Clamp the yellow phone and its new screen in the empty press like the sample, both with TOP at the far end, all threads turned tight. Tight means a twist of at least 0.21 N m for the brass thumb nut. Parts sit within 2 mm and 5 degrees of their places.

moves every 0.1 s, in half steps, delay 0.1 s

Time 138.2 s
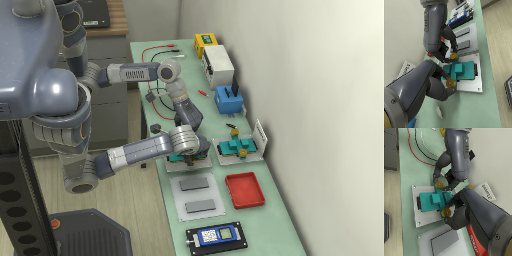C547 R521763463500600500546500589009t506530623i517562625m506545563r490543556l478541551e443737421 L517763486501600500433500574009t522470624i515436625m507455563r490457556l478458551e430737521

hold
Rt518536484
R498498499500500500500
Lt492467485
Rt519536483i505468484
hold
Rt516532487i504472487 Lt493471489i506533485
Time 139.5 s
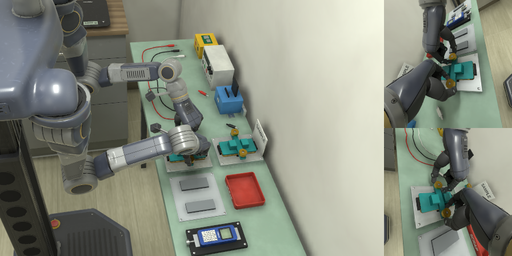C547 R522763463499600501547499588013t506527623i517565625m506545563r490543556l478541551e442737421 L517763486500600500434500575014t521473624i515433626m507455563r490457556l478458551e431737522

Rt506495501i498507500m500499506r500497504l501498505 Lt496504500m500502507r500501504
Rt506497501i498503500r500498506 Lt495503500i500498500m500502508r500502507l501502506
Rt505500501m500500506r500499503l500499503 Lm499500506l500501504
R498498499m500500505r500500502l500500502 L498496499m499499505r500500504l500500503
R499478497498500499500t502501500m500500502r500500502l500500502 L498478499m500500502r500500502l500500502
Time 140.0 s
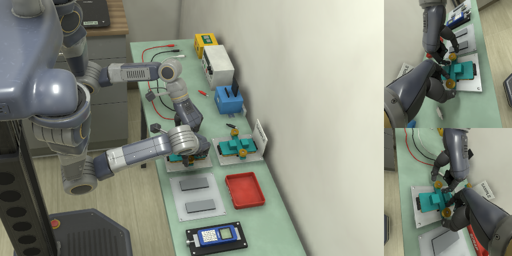C547 R521763463499600501548499588022t513521624i515571625m506544569r490540561l479539556e442737420 L517763486500600500434500575020t516477624i515428626m507457571r490459562l478460556e431737522

R501450496m500500502 L498454499t499500500m500500502r500500502
R496430483500502500500m500500502r500500502l501500502 L491432511500496500500
R494422465r500500502 L480422527500490500500m500499501r500500502l501500501
R490436441500504500500r500500502l500500502 L464436548500482500500
R486458419500506500500r500500502l500500501e512498503 L451458564500474500500
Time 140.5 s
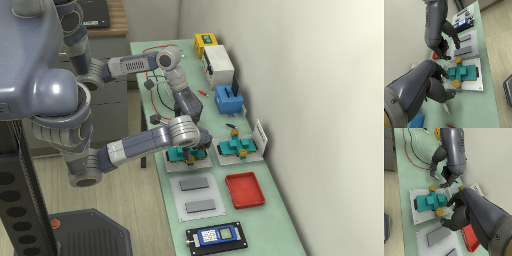C547 R521749459500600501548500588020t514522624i515571625m506544573r490540564l479539559e446735426 L515749489500600500432500573020t515478624i515428626m506457574r490459565l478460558e434735525

R484474411 L446472568500472500500l500501501
R485480416500504500500 L450480565501474503500
R490486434 L461486553501480503500
R494490453499504502500 L472490539502486501500
R496494473 L484496521
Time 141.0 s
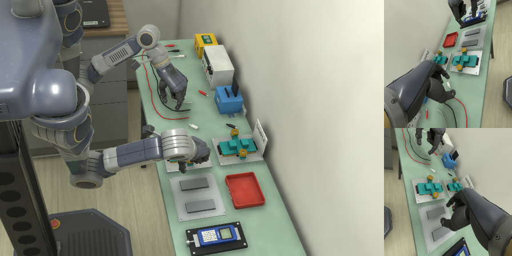C547 R518742438501600501552499585020t514522624i515571625m506544574r490540566l479539560e448736424 L503742505500600500417500556020t515478624i515428626m506456574r490459566l479461560e423738518

hold
L497500501500500500500
hold
L498498499
hold
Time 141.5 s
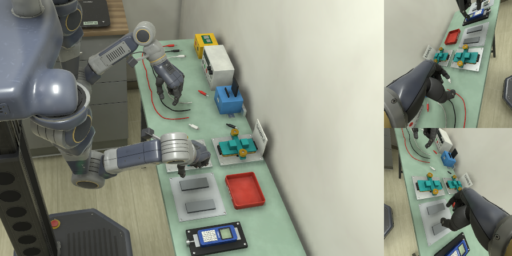C547 R518741435500600500553500585020t514522624i515571625m506544574r490540566l479539560e449736424 L501741508500600500415500553020t515478624i515428626m506456574r490459566l479461560e422739516

hold
hold
hold
hold
hold
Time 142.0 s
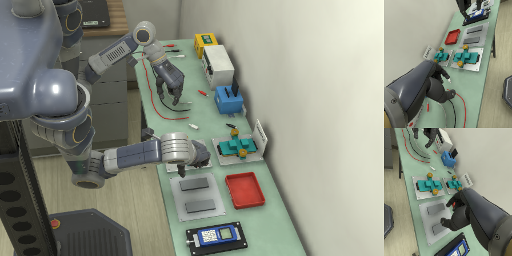C547 R518741435500600500553500585020t514522624i515571625m506544574r490540566l479539560e449736424 L501741508500600500415500553020t515478624i515428626m506456574r490459566l479461560e422739516

done
